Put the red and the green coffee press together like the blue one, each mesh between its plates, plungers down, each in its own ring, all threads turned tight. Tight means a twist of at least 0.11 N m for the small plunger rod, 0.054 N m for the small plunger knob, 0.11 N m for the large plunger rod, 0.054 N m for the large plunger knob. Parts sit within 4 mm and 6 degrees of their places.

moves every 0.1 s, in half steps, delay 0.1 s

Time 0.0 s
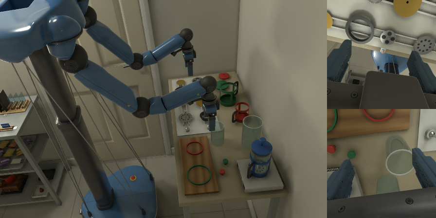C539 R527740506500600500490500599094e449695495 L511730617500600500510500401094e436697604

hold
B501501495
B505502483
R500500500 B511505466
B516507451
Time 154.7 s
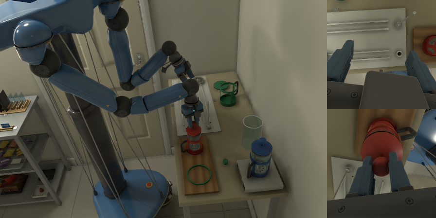C539 R507741506500600500402500480026e429690494 L511717564542591494480503402088e424712575

R499506498500612500500
R500506500500614500500
R500506500498614501500
R500506500498614501500
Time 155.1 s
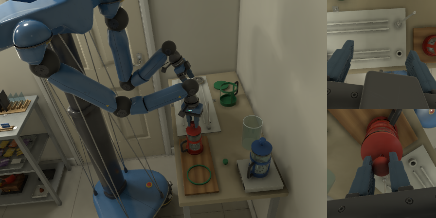C539 R507741506500600500421500561026e429690494 L511717564542591494480503402088e424712575

R499506498500614500500
R497506499500614500500
R497506499500614500500
R499506498500614500500
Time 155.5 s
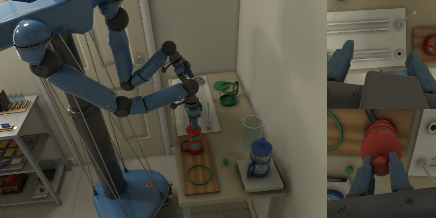C539 R507741506500600500484500599026e429690493 L511717564542591494480503402088e424712575

R499506498500614500500
R500506500498614501500
R500506500498614501500
R499506498500614500500
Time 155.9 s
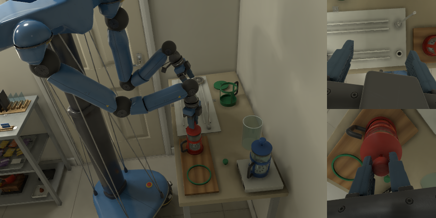C539 R507741506500600500573500569026e429690494 L511717564542591494480503402088e424712575

R497506499500614500500
R497506499500614500500
R499506498500614500500
R499506498501614502500
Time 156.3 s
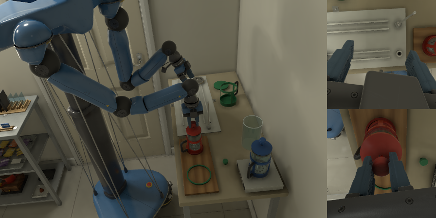C539 R507741506500600500599500489026e429691494 L511717564542591494480503402088e424712575

R500506500500614500500
R498506501500614500500
R498506501500606500510
R499506498500568500500
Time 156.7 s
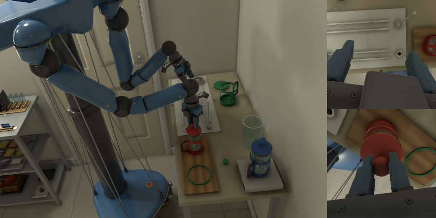C539 R507741506500600500557500418026e429691494 L511717564542591494480503402088e424712575

hold
hold
hold
hold
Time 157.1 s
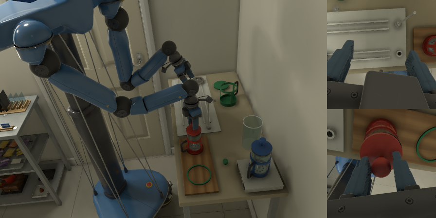C539 R507742505500600500540500408036e428691493 L511717564542591494480503402088e424713575

R498498501500492500500
R498498501500452500500
R498498501500410500500
R500500500500392500500
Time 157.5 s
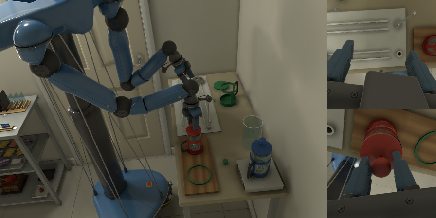C539 R507742506500600500561500421036e428691494 L511717564542591494480503402088e424713575

R500500500500386500500
R500498500500386500500
R500498500501388502500
R500498500501388502500
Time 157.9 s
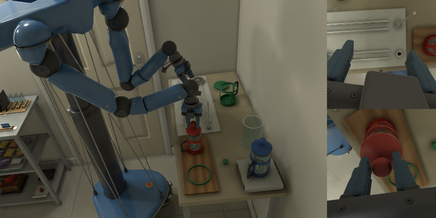C539 R507741506500600500600500495036e428691493 L511717564542591494480503402088e424712575

R500498500500386500500
R500500500500386500500
R500500500500386500500
R500498500500388500500
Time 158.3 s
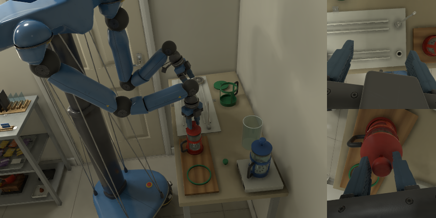C539 R507741506499600500568501573036e429690494 L511717564542591494480503402088e424712575

R500498500500388500500
R500498500500386500500
R500498500500386500500
R498500501500388500500
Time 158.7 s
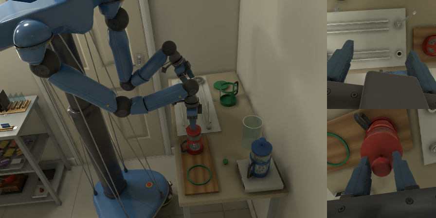C539 R507741506500600500489500599036e429690494 L511717564542591494480503402088e424712575

R498500501500388500500
R500498500500386500500
R500498500500386500500
R500500500500386500500
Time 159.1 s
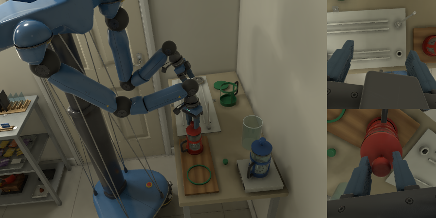C539 R507741506500600500424500565036e428691494 L511717564542591494480503402088e424712575

R500500500500386500500
R500498500500388500500
R500498500500396500464
R500500500500434500500
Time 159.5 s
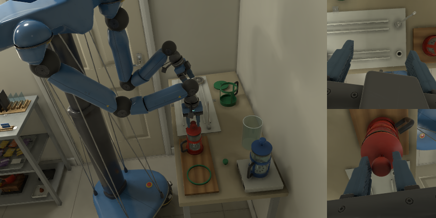C539 R507741506500600500401500484036e428691494 L511717564542591494480503402088e424712575

hold
R499500498500496500500
hold
hold
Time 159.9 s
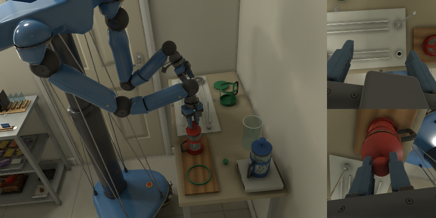C539 R507741505500600500410500456027e428691493 L511717564542591494480503402088e424712575

hold
hold
R498502501500548500500
R498504501500596500500
R500504500500612500500
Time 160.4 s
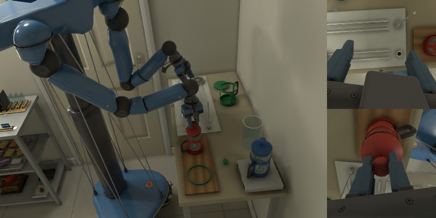C539 R507741506500600500401500490026e428691493 L511717564542591494480503402088e424712575

R500504500500614500500
R500504500500614500500
R500504500500614500500
R500504500500614500500
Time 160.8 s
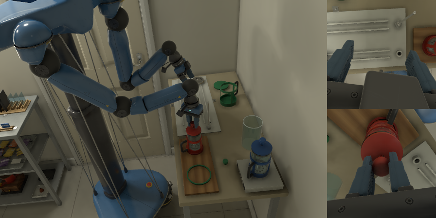C539 R507741506500600500428500569026e428691494 L511717564542591494480503402088e424712575

R500504500500614500500
R500504500500614500500
R500504500500614500500
R498504501500614500500
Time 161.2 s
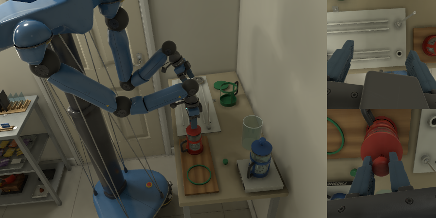C539 R507741506500600500505500600026e429690494 L511717564542591494480503402088e424712575

R498504501500614500500
R500504500500614500500
R500504500500616500500
R499504498500614500500
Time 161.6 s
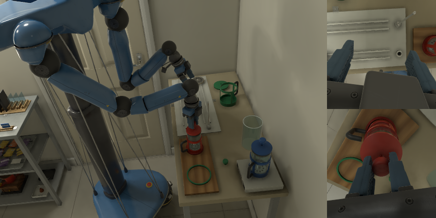C539 R507741506500600500580500560026e429690494 L511717564542591494480503402088e424712575

R499504498500614500500
R498504501500614500500
R498504501500614500500
R500504500500614500500
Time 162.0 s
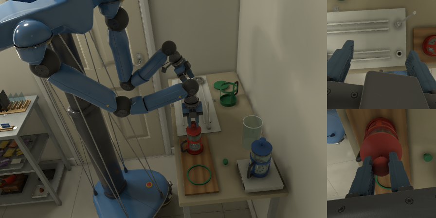C539 R507741506500600500598500479026e429691494 L511717564542591494480503402088e424712575

R500504500500614500500
R500504500500614500500
R498504501500606500510
R497504499500568500500
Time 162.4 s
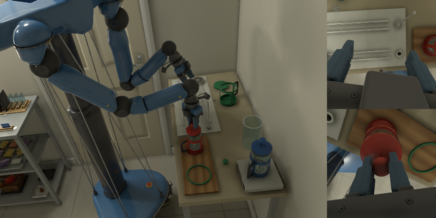C539 R507741506500600500549500413026e429690494 L511717564542591494480503402088e424712575

hold
R500504500
hold
hold
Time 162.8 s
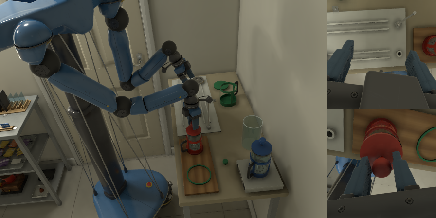C539 R507742506500600500540500408036e429691494 L511717564542591494480503402088e424713575

R500500500500492500500
R500500500500452500500
R500498500500410500500
R500498500500392500500
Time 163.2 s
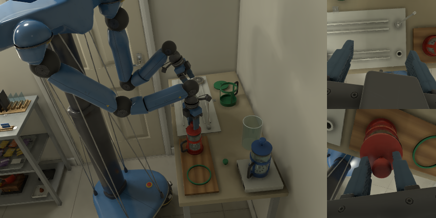C539 R507742506500600500569500428036e429690494 L511717564542591494480503402088e424712575

R498498501500388500500
R498498501500386500500
R499500498501386502500
R499500498501386502500
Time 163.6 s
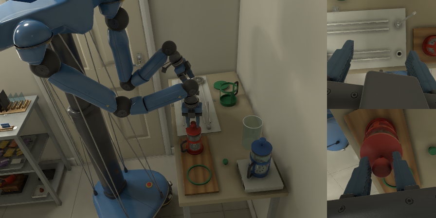C539 R507742506500600500600500506036e429691494 L511717564542591494480503402088e424712575

R500498500500386500500
R500498500500388500500
R500500500500388500500
R500500500500386500500
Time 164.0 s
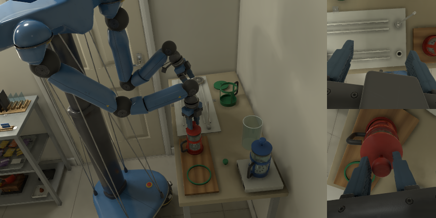C539 R507741506500600500560500580036e428691494 L511717564542591494480503402088e424712575

R498498501500386500500
R498498501501386502500
R500500500501388502500
R502498499500388500500
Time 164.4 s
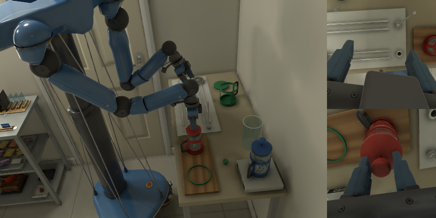C539 R507741506499600500478500598036e429690494 L511717564542591494480503402088e424712575

R500498500500386500500
R498498501500386500500
R500500500500386500500
R500500500500386500500
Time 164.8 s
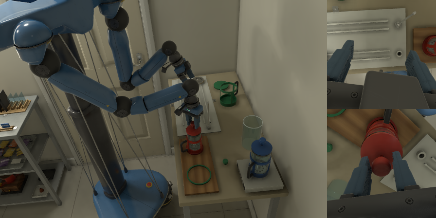C539 R507741506500600500411500547036e429690494 L511717564542591494480503402088e424712575

R500498500500388500500
R500498500500388500500
R500500500500394500464
R500500500500434500500
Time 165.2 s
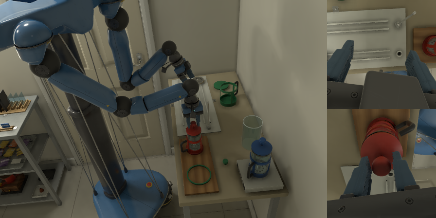C539 R507741506500600500406500465036e429690494 L511717564542591494480503402088e424712575

R498500501500478500500
hold
hold
hold
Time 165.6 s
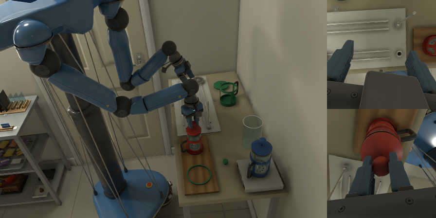C539 R507741506500600500410500456026e428691494 L511717564542591494480503402088e424712575

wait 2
R500502500500548500500
R500504500500596500500
R499504498500612500500
R499504498500614500500
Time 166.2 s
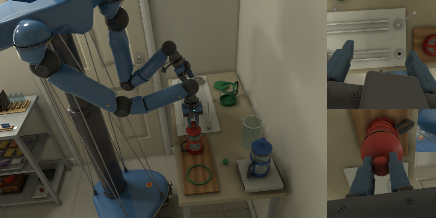C539 R507741506500600500401500512026e429690494 L511717564542591494480503402088e424712575

R500504500500614500500
R500504500500614500500
R499504498500614500500
R499504498500614500500
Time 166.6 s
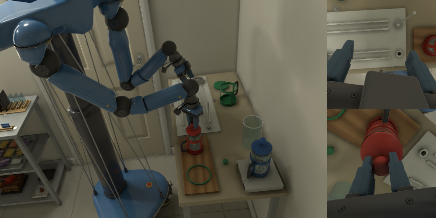C539 R507741506500600500444500583026e429690494 L511717564542591494480503402088e424712575

R500504500500614500500
R500506500500614500500
R500508500500614500500
R497512499500614500500
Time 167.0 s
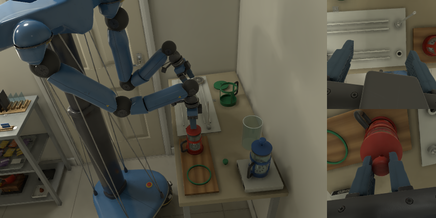C539 R507741506500600500527500596026e429690494 L511717564542591494480503402088e424712575

R497518499500614500500
R498524501500614500500
R498528501501614502500
R497534499501614502500
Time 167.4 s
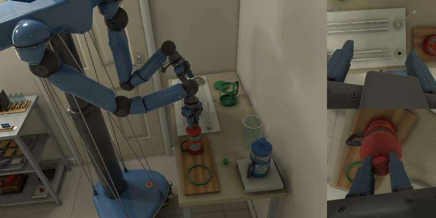C539 R507742506501600500591499542027e429690494 L510717564542591494480503402088e424712575

R497534499501616502500
R497532499501614502500
R497528499502614504500
R496528497500616504500
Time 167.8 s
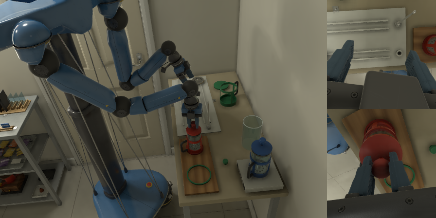C539 R507743506501600500591499458027e429691493 L510717564542591494480503402088e424712575

R496526497499616503500
R497526499499606503500
R497524499501566502500
R496524497501524502500
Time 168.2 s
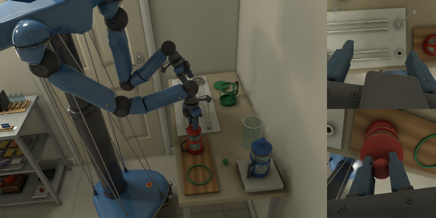C539 R507743506501600500542499409026e429691494 L510717564542591494480503402088e424712575

hold
hold
R498514496
R496504497499502503513
R499502498
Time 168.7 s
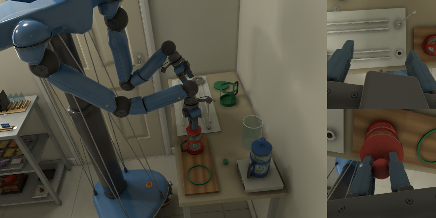C539 R507743506501600500540500408026e428691493 L510717564542591494480503402088e424713575

hold
hold
hold
hold
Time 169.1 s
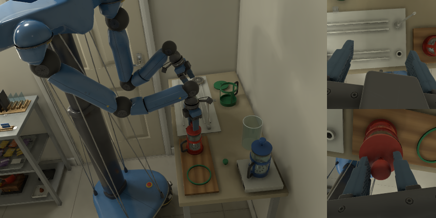C539 R507743506500600500539500408039e428691494 L511717564542591494480503402088e424713575

R500496500 L504502503
R500472500 L522516511502504508500
R499448498 L545530521505506513493
R489448488501500497500 L566540531507506517500
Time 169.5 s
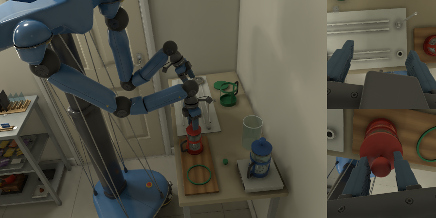C539 R507739506500600500539500408039e429690494 L514719566538592495478503403088e430713575

R474460473502500495500 L576550537505508518500
R450480447500502491500 L581552539504508516500
R428496427500504487500 L582552540506508515493
R415504416498506488500 L581550541506508515500
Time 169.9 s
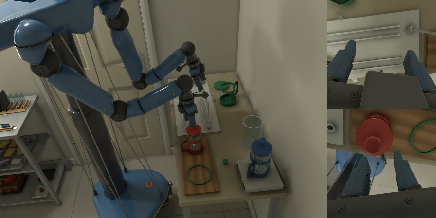C539 R499732497506600500538498408039e417699488 L532731574525597496472503404074e448711575

R413504412496508488500 L580550539505506513493
R413504412495512491500 L582552540503506514500
R413504412495514491500 L584552539504508516493
R416504413494518492500 L581548538504508516500
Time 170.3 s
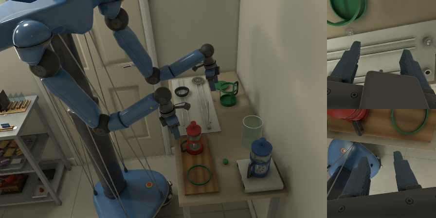C539 R483732480515599498532493406039e402707484 L547741582515599497467502406067e462706577

R416506413493522495500 L572544534503508514493
R413506412493526495500 L555534527504506512500
R412504411493528495500 L536522517503506510493
R411502409495532494500 L515508508
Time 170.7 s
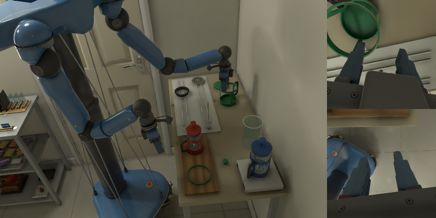C539 R462733459520598490514487402039e379712482 L563751590501600499461500408046e484693581

R409504410495536496500 L504500503501500502493
R410504412497540495500
R413504412499544494500 L502498499501500497493
R418504417499546494500
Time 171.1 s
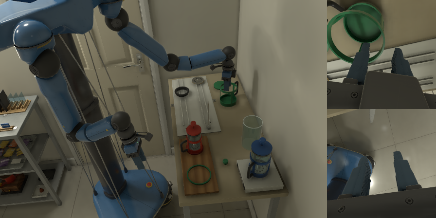C539 R443733439521596483485486402039e368713486 L564751591499600500460499408032e485693581

R423502423501546493500 L500502500500500500497
R439502440503538494500
R457502457503528496500
R476502476502516499500 L500498500
